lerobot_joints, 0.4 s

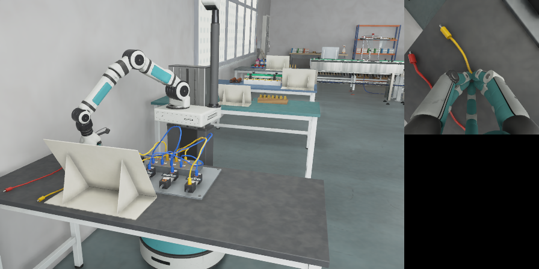R joints 19 51 84 -8 63 -18, 559 -210 870, -33 -2 -94, 94 7 -33, 9, tips 0 -13 147, 12 -4 147, 7 10 147, -8 10 147, -12 -4 147. Torso joints 704. Base. Camera 1820 1031 1499, -86 -42 -29, -44 90 1
{"j1.pos": 19.4, "j2.pos": 50.7, "j3.pos": 83.6, "j4.pos": -8.4, "j5.pos": 63.5, "j6.pos": -18.4, "grip.pos": 6, "thumb_x.pos": 0.0, "thumb_y.pos": -12.7, "thumb_z.pos": 146.7, "index_x.pos": 12.3, "index_y.pos": -4.2, "index_z.pos": 147.1, "middle_x.pos": 7.2, "middle_y.pos": 10.0, "middle_z.pos": 146.6, "ring_x.pos": -7.6, "ring_y.pos": 10.4, "ring_z.pos": 146.6, "little_x.pos": -12.2, "little_y.pos": -4.1, "little_z.pos": 146.9, "t1.pos": 703.8, "forward.pos": 0.0, "left.pos": 0.0, "turn_left.pos": 0.0}

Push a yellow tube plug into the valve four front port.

{"j1.pos": 20.3, "j2.pos": 50.7, "j3.pos": 89.7, "j4.pos": -9.5, "j5.pos": 57.2, "j6.pos": -18.3, "grip.pos": 5, "thumb_x.pos": 0.0, "thumb_y.pos": -12.3, "thumb_z.pos": 146.6, "index_x.pos": 11.7, "index_y.pos": -3.7, "index_z.pos": 146.4, "middle_x.pos": 7.0, "middle_y.pos": 10.1, "middle_z.pos": 146.0, "ring_x.pos": -7.4, "ring_y.pos": 10.2, "ring_z.pos": 146.5, "little_x.pos": -11.5, "little_y.pos": -4.2, "little_z.pos": 146.3, "t1.pos": 703.8, "forward.pos": 0.0, "left.pos": 0.1, "turn_left.pos": 0.0}
